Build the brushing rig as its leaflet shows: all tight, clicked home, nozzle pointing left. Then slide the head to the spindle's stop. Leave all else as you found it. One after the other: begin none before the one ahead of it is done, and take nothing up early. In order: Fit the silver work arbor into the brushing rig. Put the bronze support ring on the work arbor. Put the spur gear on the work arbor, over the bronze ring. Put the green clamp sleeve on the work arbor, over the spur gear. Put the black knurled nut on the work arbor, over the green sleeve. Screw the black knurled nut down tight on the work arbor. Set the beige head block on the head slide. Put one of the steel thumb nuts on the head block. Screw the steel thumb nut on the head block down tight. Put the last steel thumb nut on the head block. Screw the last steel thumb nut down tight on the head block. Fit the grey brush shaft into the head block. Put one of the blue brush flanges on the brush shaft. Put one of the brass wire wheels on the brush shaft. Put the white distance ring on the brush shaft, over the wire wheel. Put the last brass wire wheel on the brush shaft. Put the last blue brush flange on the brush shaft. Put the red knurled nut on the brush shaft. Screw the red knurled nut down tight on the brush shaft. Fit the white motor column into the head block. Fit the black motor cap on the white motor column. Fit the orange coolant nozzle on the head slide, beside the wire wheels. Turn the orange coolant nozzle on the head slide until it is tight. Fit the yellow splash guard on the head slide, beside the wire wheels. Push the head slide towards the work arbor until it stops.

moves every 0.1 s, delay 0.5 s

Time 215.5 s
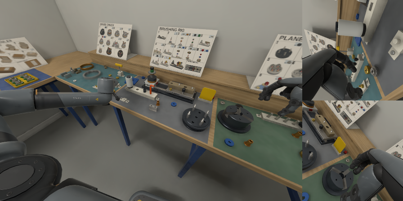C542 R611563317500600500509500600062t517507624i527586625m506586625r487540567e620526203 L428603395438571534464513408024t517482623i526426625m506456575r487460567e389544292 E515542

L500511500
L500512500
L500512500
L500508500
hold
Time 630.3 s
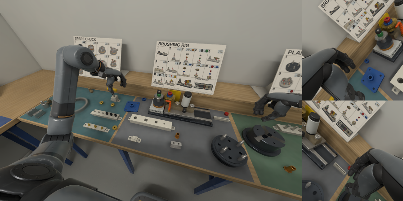C542 R611578316500600500509500600016t517531623i525563624m506563625r487540567e621529202 L453579362498600503450502413060t517492624i527415624m506415624r487460566e410598294 E515542

hold
Rt500496500i500503500m500503500
Rt500491500i501509500m500509500
Rt500486500i501514500m500514500
Rt500483500i502517500m500517500
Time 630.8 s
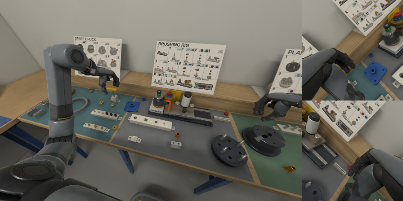C542 R611578316500600500509500600016t517531623i525563624m506563625r487540567e621529202 L447578360499600500458500409060t517492624i527415624m506415624r487460566e412600294 E515542

Rt500485500i501514500m500514500
Rt500491500m500508500
hold
hold
hold
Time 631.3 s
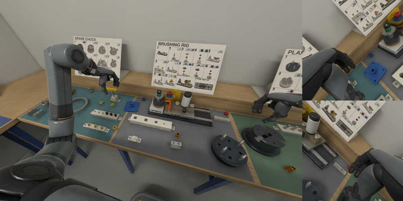C542 R611578316500600500509500600032t517523623i526571624m506571625r487540567e621529202 L447578360499600500458500409060t517492624i527415624m506415624r487460566e412600294 E515542

hold
hold
hold
hold
hold
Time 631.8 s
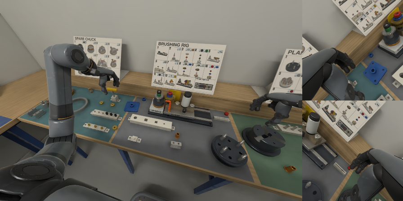C542 R611578316500600500509500600060t516509624i527585624m506585625r487540567e621529202 L447578360499600500458500409060t517492624i527415624m506415624r487460566e412600294 E515542

hold
hold
hold
hold
hold
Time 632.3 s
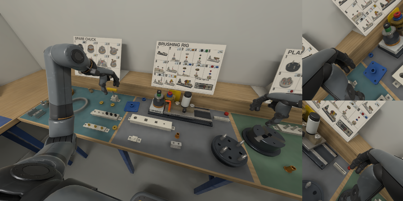C542 R611578316500600500509500600060t516509624i527585624m506585625r487540567e621529202 L447578360499600500458500409060t517492624i527415624m506415624r487460566e412600294 E515542

done
